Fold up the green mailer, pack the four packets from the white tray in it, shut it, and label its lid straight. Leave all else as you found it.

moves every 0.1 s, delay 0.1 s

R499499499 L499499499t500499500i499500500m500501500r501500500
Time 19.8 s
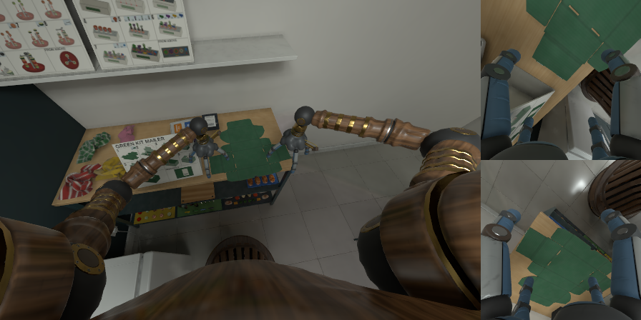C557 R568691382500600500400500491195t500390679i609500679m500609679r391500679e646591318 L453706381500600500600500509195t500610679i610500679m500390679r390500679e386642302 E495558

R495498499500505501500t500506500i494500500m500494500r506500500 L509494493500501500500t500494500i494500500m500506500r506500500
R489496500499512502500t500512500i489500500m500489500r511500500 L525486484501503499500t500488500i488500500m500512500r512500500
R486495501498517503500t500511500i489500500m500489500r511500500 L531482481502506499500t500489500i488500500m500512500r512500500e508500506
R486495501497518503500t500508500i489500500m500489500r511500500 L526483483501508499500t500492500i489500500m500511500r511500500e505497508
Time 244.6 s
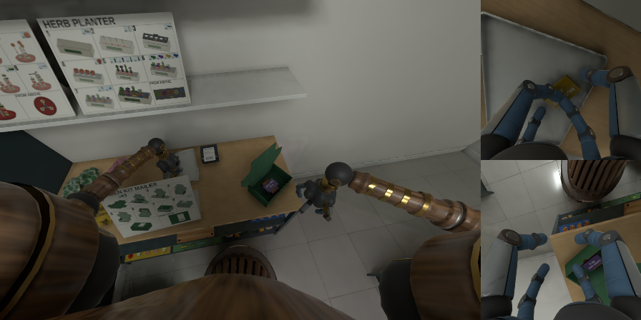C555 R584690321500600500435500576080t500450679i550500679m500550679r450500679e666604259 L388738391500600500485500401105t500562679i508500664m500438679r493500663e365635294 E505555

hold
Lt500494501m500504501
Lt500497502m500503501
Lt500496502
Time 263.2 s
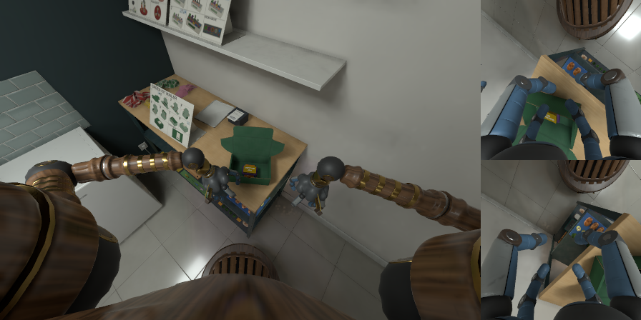C555 R573683330501600509435493576080t500450679i550500679m500550679r450500679e662607271 L485686337545589496430532436082t500550679i535500676m500449679r466500676e355610308 E505555

R465476525509500499500 L465500536499500485500r493500501
R465476525509500499500 L470501536499500485500
R465475525510500499500e475501546 L475503535499500485500
R465475525510500499500e474499545 L486506535499500484500
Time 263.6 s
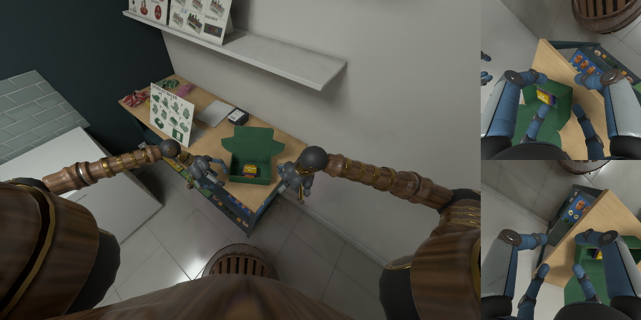C555 R558672342502597522436485575080t500450679i550500679m500550679r450500679e653610290 L471686353564577494439545435080t500550679i549500679m500450679r451500679e348610293 E505555

R465476525510500499500e471498543 L499510535499501484500
R465476525510500500500e468496541 L513515535499500484500
R466476526510500500500e469494539 L522518533499499484500
R469476526510500499500e469492537 L525519526499500486500
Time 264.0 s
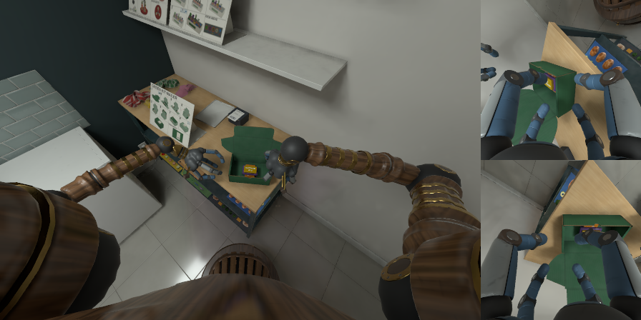C555 R542661354504593536436475572080t500450679i550500679m500550679r450500679e641609309 L470689370581559491451557434080t500550679i550500679m500450679r450500679e356625291 E505555

R472474528511500499500e473476537 L523519519499500488500
R475473529511500499500e477464535 L520519513499499490500
R477473531512500499500e478470529 L516517507500499492500
R479472533512500500500e479480522 L510510502500499496500
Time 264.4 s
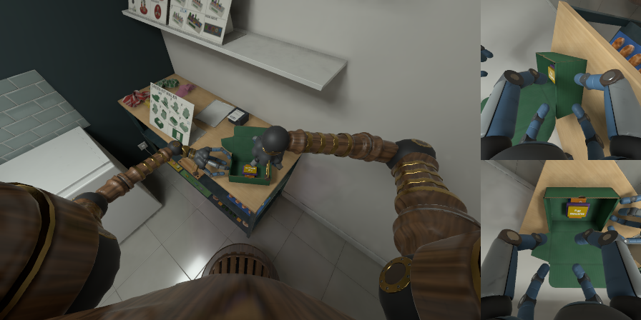C555 R529650367506587549435466568080t500450679i550500679m500550679r450500679e628599326 L479697379591541490463564432080t500550679i550500679m500450679r450500679e371640296 E505555

R482472534512500500500e481483518 L504503499500499499500
R484472535513500499500e483483516
R484472536513499499500e483483514
R485473537513499499500e484485512
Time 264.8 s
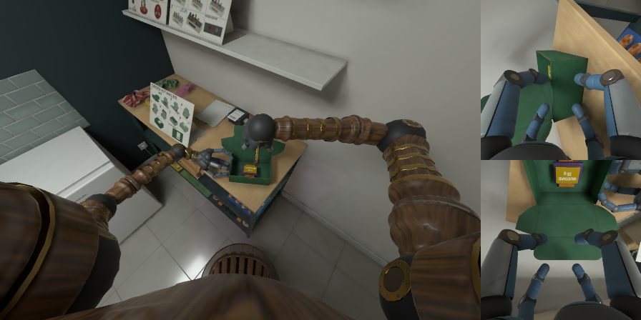C555 R520637383507577564435455561080t500450679i550500679m500550679r450500679e618590335 L482700380592537490467565432080t500550679i550500679m500450679r450500679e375643296 E505555

R487477537512500499500e486486511 L501499499
R494491540508500500500e491493506
R501503540505500500500e498501501
R504506524e501504499
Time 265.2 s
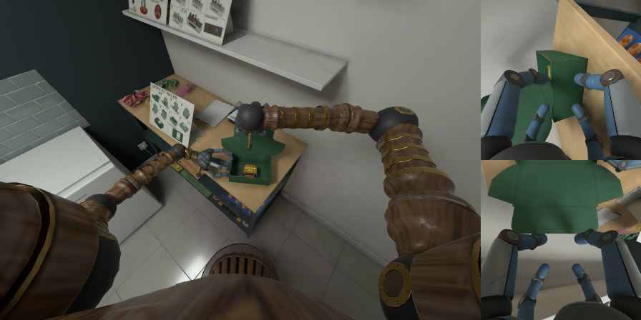C555 R514628401508566575435447554080t500450679i550500679m500550679r450500679e612584340 L482700380592537491467565432080t500550679i550500679m500450679r450500679e375643296 E505555

R503503506e502502499
hold
hold
hold
